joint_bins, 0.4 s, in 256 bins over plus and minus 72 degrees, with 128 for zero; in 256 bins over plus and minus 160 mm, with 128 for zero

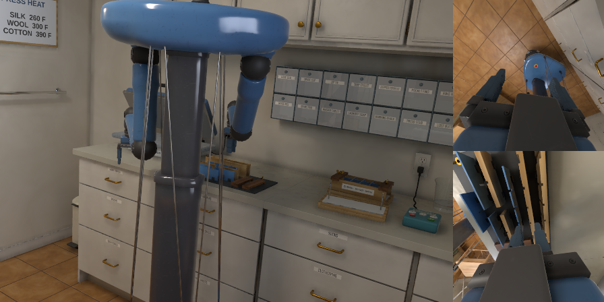R joints -14 32 77 0 -109 -53, 599 -91 140, 0 0 -100, 92 -40 0, 26. L joints 30 -14 127 0 -113 -15, 300 342 92, 0 0 -100, 26 -97 0, 94. Torso joints 824. Base. Camera -1530 -348 591, 97 13 -21, 15 -99 9

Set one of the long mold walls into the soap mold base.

125 134 110 128 140 131 69 128 128 128 128 128 128 255 128 128 128 128
